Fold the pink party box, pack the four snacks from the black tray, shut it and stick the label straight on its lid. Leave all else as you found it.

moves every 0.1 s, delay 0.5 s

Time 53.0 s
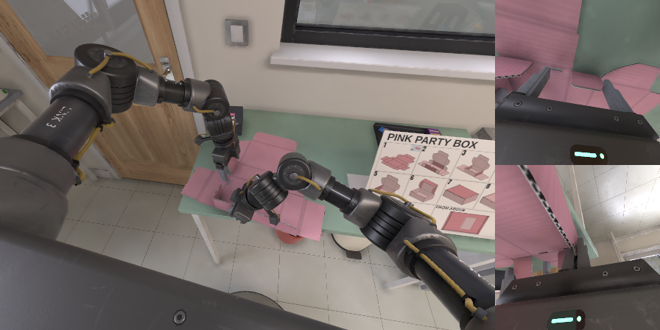C552 R489659328453587517466501406003e578608295 L486659368511599496534500594098e432557348

hold
hold
hold
L495501493
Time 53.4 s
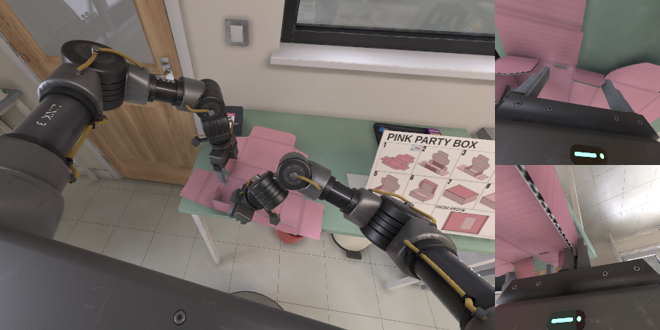C552 R488659327452586516468500405003e578608295 L485656365512599497534498594100e428556347

L493500490498500501496
L491497487498500501506
L490495484497500501490
L490495482497500502500e493494499
L491496480497500503486e497494500
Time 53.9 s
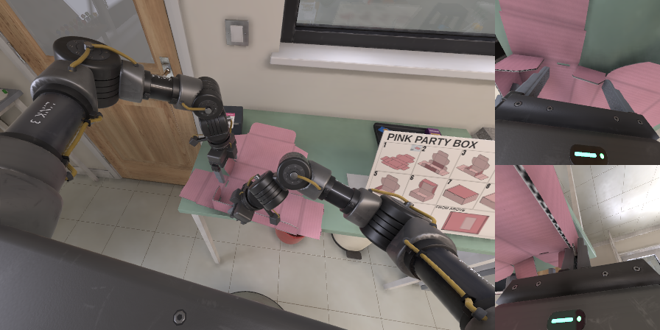C552 R488659327452586515468500405003e578608296 L485654364512599498534498594100e426554347

L492500479497500504500e501494500
L493502480497500504500e501499500
L495504486e503501501
L497505492
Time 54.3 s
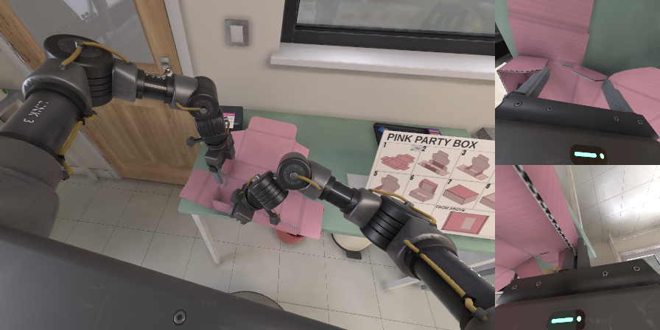C552 R488659327452586515469499405003e578608296 L483652361512599499534497594099e423553347

hold
hold
hold
hold
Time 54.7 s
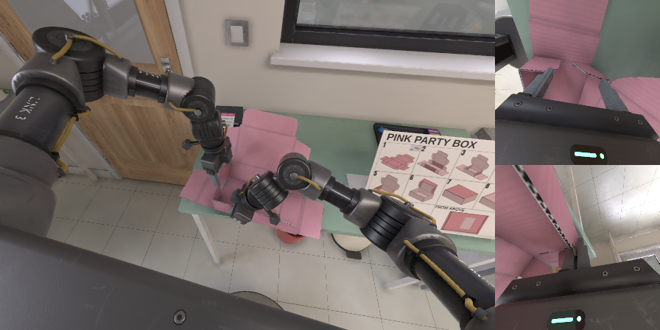C552 R488659327452586516469500405003e579608296 L481649356510600500534497594086e422550347

L497505497494499492500
L496504496492497485494
L492504492492497484500
L492504489493498489489
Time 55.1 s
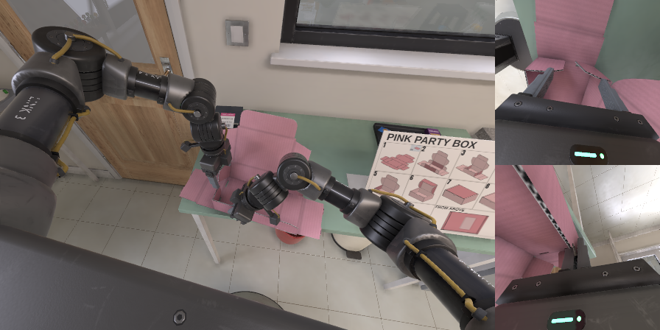C552 R488659327452586516469500405003e579608296 L480649354509600500534498594086e422550347

L494505487
L496505488497500498496
L496506488498500501500
L496506490499500502500
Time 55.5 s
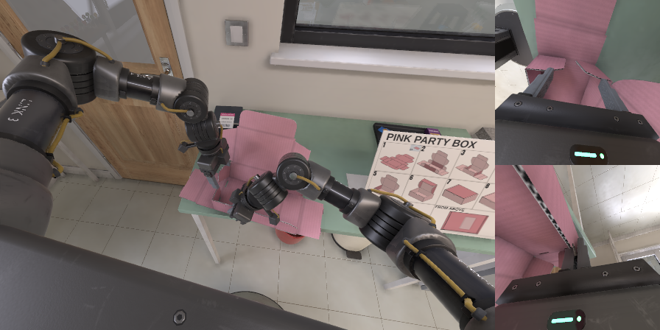C552 R488659327452586516469500405003e578608296 L480649354518598497532498595086e414551345

L497506493500500503500
L499507496500500503500
hold
hold
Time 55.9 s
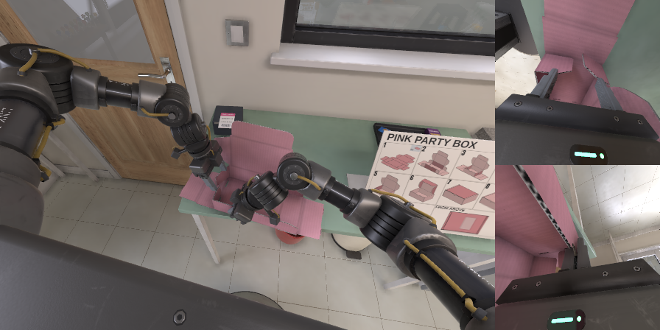C552 R488659327452586516468500405003e579608296 L478650350528596492530499595072e406554342

R500500501500500500500
hold
hold
hold
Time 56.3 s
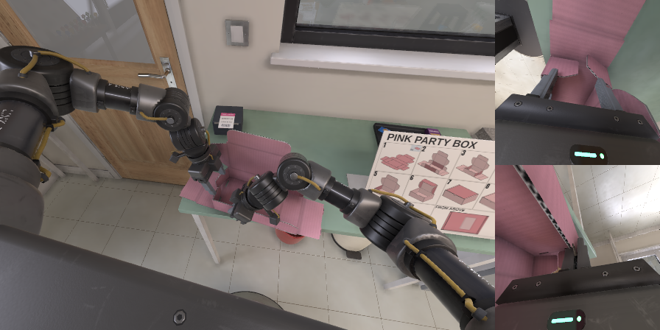C552 R488659327452586516468500405003e579608296 L477651347526596493530498595072e406555342

R500500500500500500500
hold
hold
hold
R500500501500500500523
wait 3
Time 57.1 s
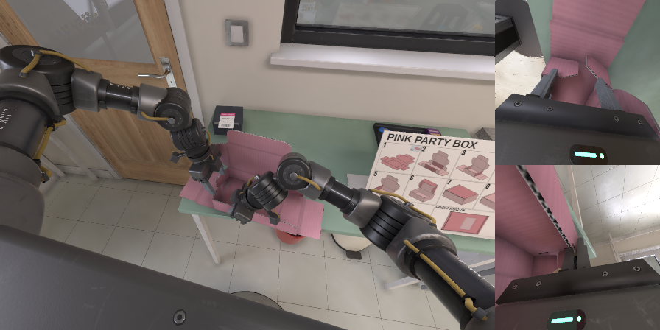C552 R488659327452586516469500405003e579608295 L477651347525597493530499595072e406555342

hold
hold
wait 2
R500500500500500500504
R507499498
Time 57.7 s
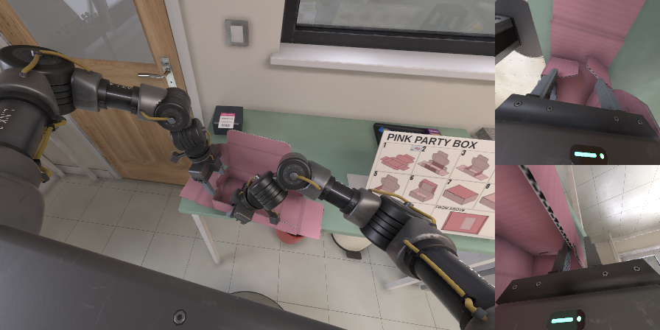C552 R488659327452586516469500405026e579608296 L477651347525597493530499595072e406555342

R517496494500500501508
R531495490501499503500
R542496487501499504506
R552499485501499504500
R558500484500500502524
R561499486499500499500
R560498491498500496530e550480487
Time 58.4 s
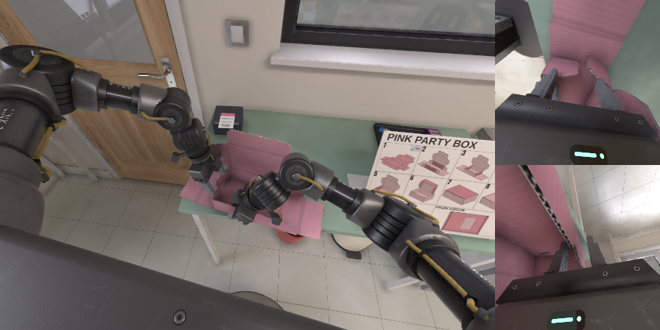C552 R491659326452586516469500405034e581608295 L478651347525596493530499595072e407555342

R557499496498500494500e543472495
R555500499497500492500e538470498
R542501500497500492500e525474502
R525500503497500493492e511477509
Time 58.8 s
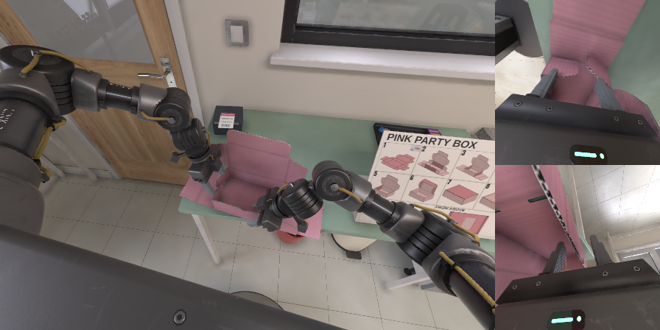C552 R508658321448584517470500405054e600610287 L477651347525597493530499595072e406555342

R508500511498499494500e497479518
R500500521498500493472e487476527
R493501528497500493500e477475534
R487500529497500492482e469473537
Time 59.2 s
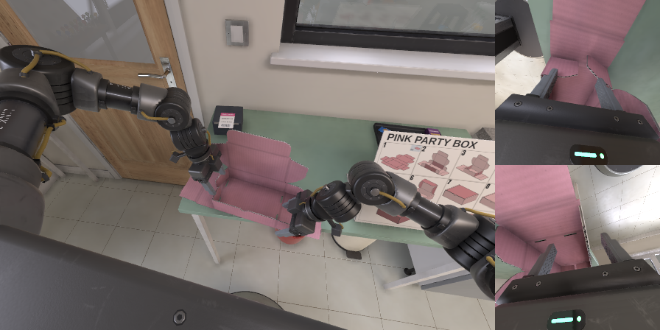C552 R530657318454587515469501405084e617602283 L477651347525597493530499595072e406555342

R478501525497500492500e462477536
R471501520498500492517e456479534
R468503513498500493500e455486528
R468504509498500494540e456487523
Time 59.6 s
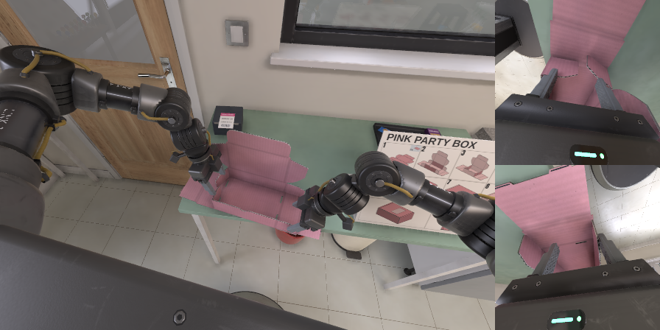C552 R537657322462591513470500405066e618594288 L477651347525597493530499595072e406555342

R473504506499500495540e462490517
R478504504499500496530
R487503503
R493502501500501499460
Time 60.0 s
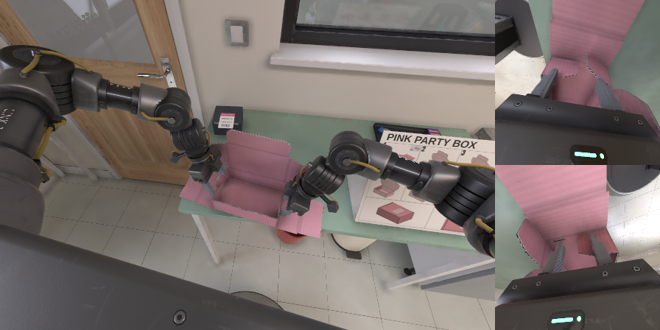C552 R530657331471595509470500405048e605584301 L477651347525597493530499595071e406555342

R499500503503501499460
R502499506507500498460
R507498511514500497460
R512496515520500497460
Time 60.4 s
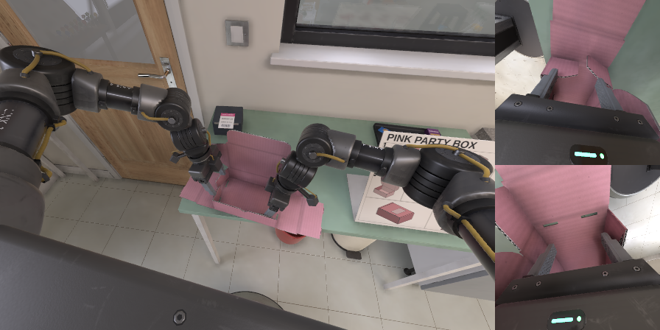C552 R520659333477597507470500405085e590581308 L477651347525597493530499595072e407555342

R525496510520499501465
R539497500516497508500
R552499491509496514514
R558500486504496518540e591510440
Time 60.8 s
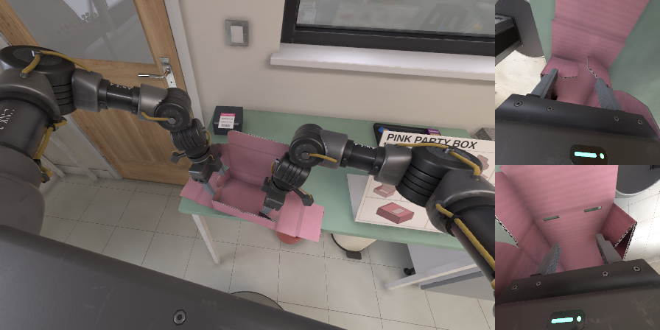C552 R518659335480597510470504405059e588580309 L477651347525596492530500595071e406555342

R557500486500496519540
R553500486498496519540
R540499495497496516540
R525501507497498511539
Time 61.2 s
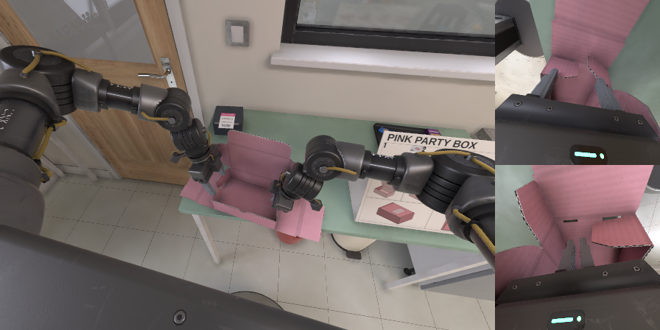C552 R526657338478592532471525408010e601582304 L478651347525596492531500595071e407555342

R504502515497499506500
R486503516
R474502513
R471501510500500500492
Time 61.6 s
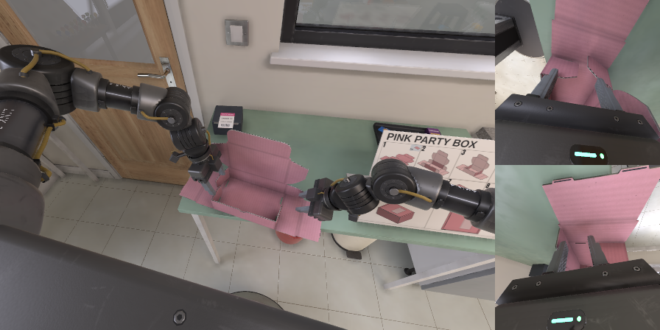C552 R546657333457584532470520407045e631585283 L477650347525597492530500595071e406555342

R473500499500501498500
R476500483498501494475e486499514
R475501476495501489500e478494524
R471501481493502485485e461488539
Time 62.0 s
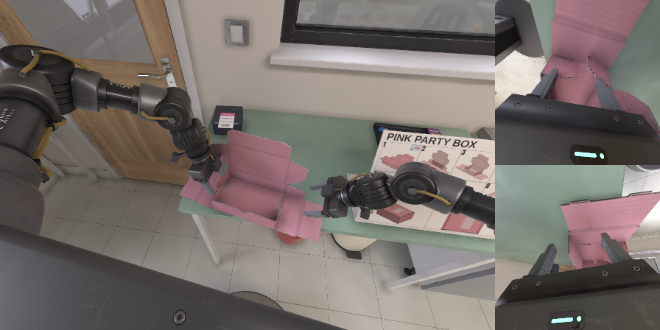C552 R551657336447580528470514406084e634585279 L477650347525597492531500595071e406555342

R466501493491502482500
R464501503490502482520
R466501510490502484500
R468502511491501487540
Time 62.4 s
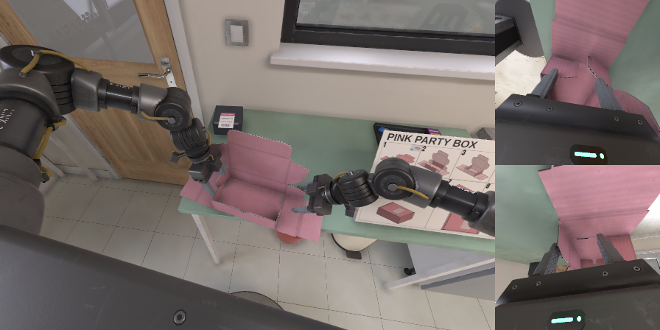C552 R541658336450582528470514406063e627587284 L477651347525596492530500595071e406555342

R473502511494501490532
R479502509497500494500
R487502507
R494502504499500499470
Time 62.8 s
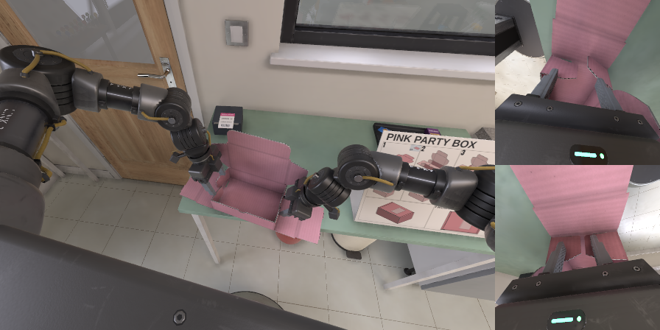C552 R530658331468592521470511405050e610582300 L477651347525597492531500595071e406555342

R499500501
R502496499500500500490 L499506500
R506488497500500500490
R511478496500500500490e513476504
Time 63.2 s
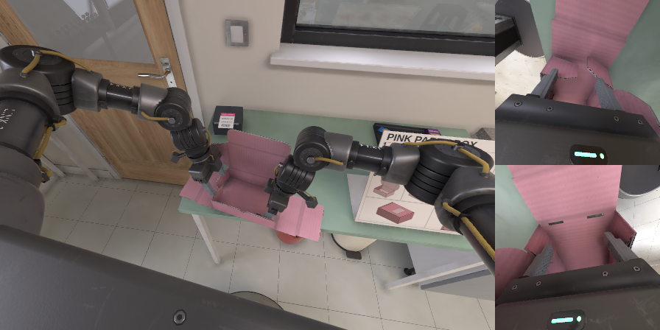C552 R520659335481597514470507405096e590578310 L477651347525596492530500595071e407555342

R517467494502500501460e523466503
R523459490504499503460e536466497
R532464485509492505460e553479485
R543478480514480506460
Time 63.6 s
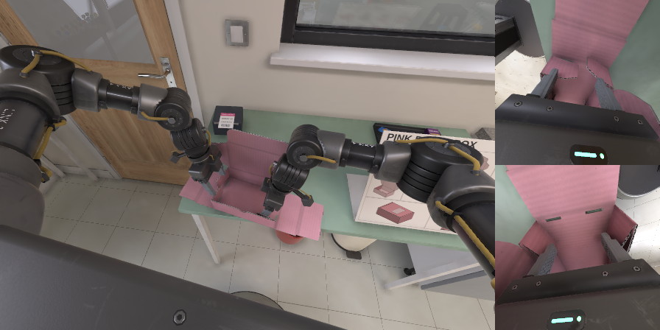C552 R518659335482598513470507405084e587578310 L477651347525596492530500595071e406555342

R549494476518471505464
R548502476520467504461
R542508476521467502500
R535512478522468500500
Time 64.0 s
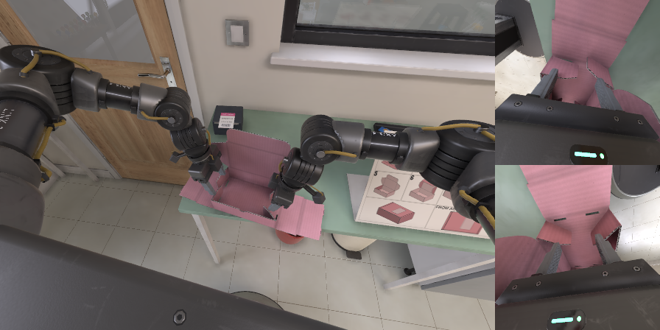C552 R524647332481597516470509405057e596568311 L477651347525596492531500595071e407555342

R530516478523468498500
R527518479524468498500
R526519480524468498500e534519430
R525520480524469497500e527513435
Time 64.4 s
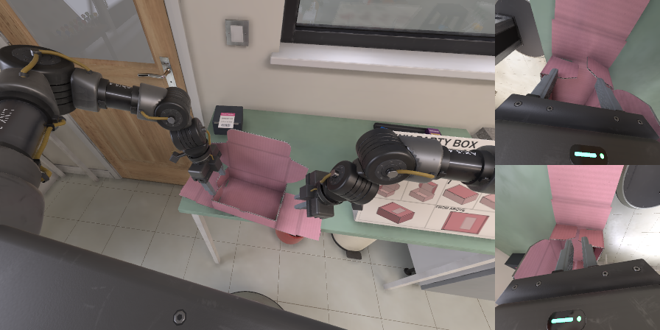C552 R540642324467591527499529404010e623569296 L477650347525596492530500595071e406555342

R523522481525469497500e520508443
R522525481525468497500
R516535486524471498500
R507549491523474499500
